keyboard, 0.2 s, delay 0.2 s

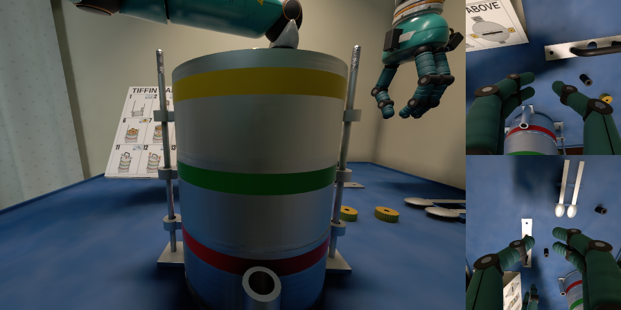R 315 -26 329, -1 100 -1, 8 -1 -100, 24, tips 0 -21 145, 12 20 147, -12 20 147. L 92 44 360, 0 100 1, 97 0 -24, 23, tips 0 21 145, 12 -20 146, -12 -19 147. Base. Head 16 11. Camera 151, 0 18 98, 100 0 0

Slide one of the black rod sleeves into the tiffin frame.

L> d36 f4 s18 e7 x1
